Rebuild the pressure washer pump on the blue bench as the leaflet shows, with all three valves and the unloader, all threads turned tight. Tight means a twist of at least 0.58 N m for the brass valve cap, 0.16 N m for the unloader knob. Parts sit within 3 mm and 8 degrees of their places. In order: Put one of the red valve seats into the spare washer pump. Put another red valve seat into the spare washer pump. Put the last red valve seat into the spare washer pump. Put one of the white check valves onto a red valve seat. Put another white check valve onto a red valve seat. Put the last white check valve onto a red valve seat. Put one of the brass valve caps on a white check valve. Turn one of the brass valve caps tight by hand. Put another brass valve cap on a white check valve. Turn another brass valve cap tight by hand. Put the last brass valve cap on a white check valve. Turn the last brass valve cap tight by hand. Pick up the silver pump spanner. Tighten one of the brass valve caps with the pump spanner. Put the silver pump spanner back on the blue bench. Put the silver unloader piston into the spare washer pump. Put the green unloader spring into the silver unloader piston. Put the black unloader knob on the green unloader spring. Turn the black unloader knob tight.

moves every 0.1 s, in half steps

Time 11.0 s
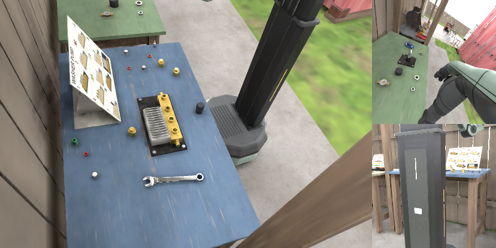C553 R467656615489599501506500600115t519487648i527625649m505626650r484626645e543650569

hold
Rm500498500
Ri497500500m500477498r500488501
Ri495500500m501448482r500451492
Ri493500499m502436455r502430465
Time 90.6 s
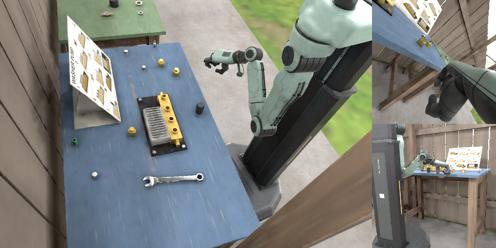C553 R564741529483594528409474533013t522533629i523579630m508552590r487548580e617737434

R500538500e500540500
R500536500e499540503
R500538500e501540502
R500540500e500540500
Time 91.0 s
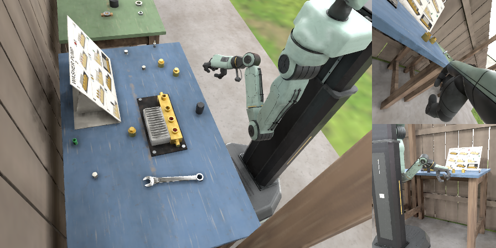C553 R564750529483594528409474533013t522533629i523579630m508552590r487548580e617746435

R500542500e500540500
R500540500e500540500
R500538500e500540500
R500536500e500540500
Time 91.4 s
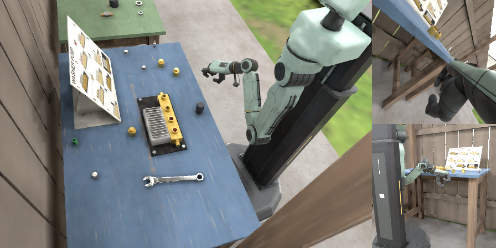C553 R564759529483594528409474533013t522533629i523579630m508552590r487548580e617755434

R500538500e500540500
R500542500e500540500
R499542498e500540500
R499540498e500540500
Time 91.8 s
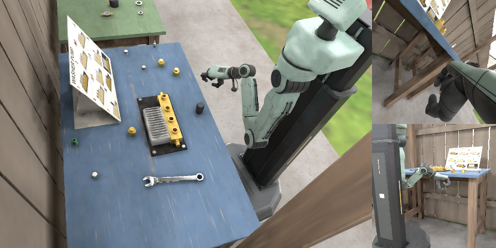C553 R564768529483595528409474533013t522533629i523579630m508552590r487548580e617764434

R500538500e500540500
R500538500e501540502
R500538500e499540503
R500542500e500540500
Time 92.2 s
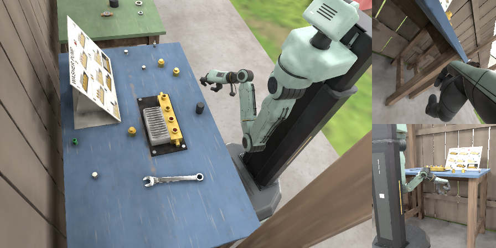C553 R564775529483594528409474533013t522533629i523579630m508552590r487548580e617773435

R500542500e500540500
R500538500e501540502
R500538500e500540500
R500540500e500540500
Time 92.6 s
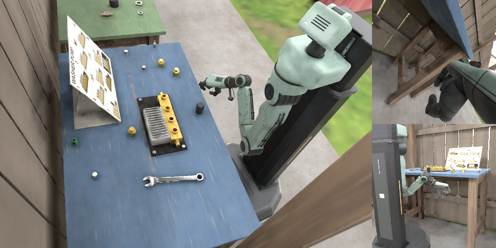C553 R564785529483594528409474533013t522533629i523579630m508552590r487548580e617782435

R500542500e500540500
R500540500e500540500
R500540500e500540500
R500540500e500540500
